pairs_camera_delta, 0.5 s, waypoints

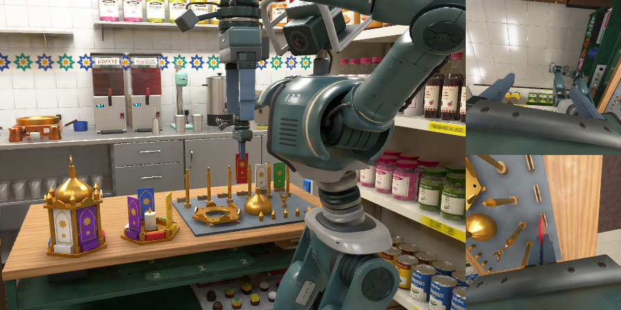R 39 6 1827, 1 98 19, -33 -18 93, 3. L 10 -73 667, 1 98 19, -17 -18 97, 110. Base. Camera 538, -1 -98 -19

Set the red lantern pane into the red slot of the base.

R: position x=-42 y=-100 z=-88 rotation rx=-0.1 ry=+0.0 rz=+0.0 grip=-3 | L: position x=+0 y=+0 z=+0
